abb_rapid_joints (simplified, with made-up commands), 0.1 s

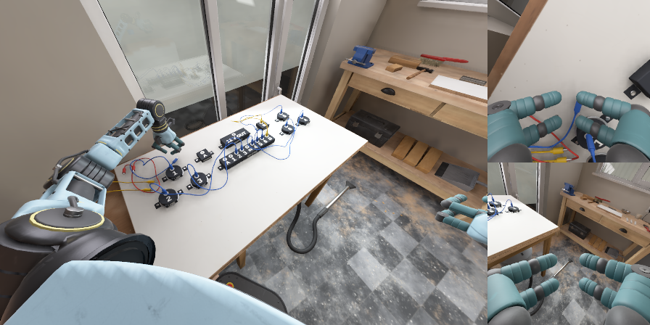R joints -10 19 32 135 39 -64 64, 491 -395 233, 93 0 -36, 11 -96 27, 25, tips 19 -21 109, 19 21 109, -19 21 109, -19 -21 109. L joints 33 59 -22 68 60 -93 93, 473 529 53, 0 1 -100, 18 -98 -1, 16, tips 19 16 109, 19 -16 109, -19 -17 109, -19 17 109. Torso joints 694. Base. Head 22 50. Camera 121 27 591, 59 25 -76, 38 -92 0
T_ROB_R: MoveAbsJ [-9.9,18.5,31.8,134.9,39.2,-64.3,64.5], v10, fine, tool0;
T_ROB_R: g_MoveTo 25.5;
T_ROB_R: Set_thumb [18.6,-21.1,109.1];
T_ROB_R: Set_index [18.6,20.6,109.5];
T_ROB_R: Set_middle [-18.6,21.1,109.2];
T_ROB_R: Set_ring [-18.6,-20.8,109.0];
T_ROB_L: MoveAbsJ [32.8,58.5,-22.1,68.3,60.0,-92.9,92.7], v10, fine, tool0;
T_ROB_L: g_MoveTo 16.5;
T_ROB_L: Set_thumb [18.6,16.4,109.2];
T_ROB_L: Set_index [18.6,-16.2,108.8];
T_ROB_L: Set_middle [-18.6,-16.6,108.7];
T_ROB_L: Set_ring [-18.6,16.6,109.1];
Set_torso [694.5];
Set_base [0.0,0.0,0.0];
Set_head [22.5,49.9];

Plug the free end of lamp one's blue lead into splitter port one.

T_ROB_R: Set_thumb [18.6,-20.9,109.1];
T_ROB_R: Set_index [18.6,20.6,109.4];
T_ROB_R: Set_middle [-18.6,21.2,109.1];
T_ROB_R: Set_ring [-18.6,-20.9,108.9];
T_ROB_L: MoveAbsJ [31.2,59.1,-22.7,72.7,61.6,-93.3,85.4], v200, fine, tool0;
T_ROB_L: Set_thumb [18.6,16.5,109.2];
T_ROB_L: Set_index [18.6,-15.5,108.9];
T_ROB_L: Set_middle [-18.6,-15.9,108.8];
T_ROB_L: Set_ring [-18.6,15.9,109.1];
Set_base [0.1,-0.1,0.0];
